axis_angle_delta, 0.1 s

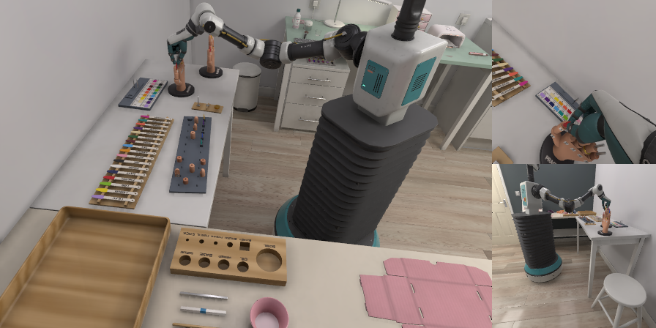R 545 -633 954, 9 -3 -100, 89 -44 9, 0, tips 15 41 124, 16 54 125, 6 44 65, -10 42 58, -22 41 53. Base. Camera 996 559 1516, -44 -60 -66, -85 53 8

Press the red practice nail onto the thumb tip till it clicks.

position: 0.0 0.0 0.0; thumb: 0.1 0.6 -0.2; index: 0.1 -0.7 -0.2; middle: 0.0 0.1 -0.2; ring: 0.0 0.0 0.0; little: 0.0 0.0 0.0
base: 0.0 0.0 0.0
